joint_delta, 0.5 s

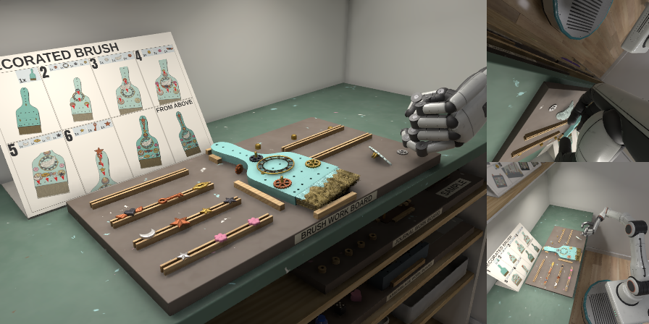R joints 89 43 73 11 118 83, 307 -597 890, 96 -15 -22, -1 82 -57, 14, tips 25 41 155, 24 92 156, 9 62 105, -14 57 94, -30 56 84. Torso joints 369. Base. Camera 183 320 1205, 44 -80 -41, -89 -46 -4

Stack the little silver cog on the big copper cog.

R466459500435420416501t500501500i500500500m500500500r500500500l500500500 B500500500
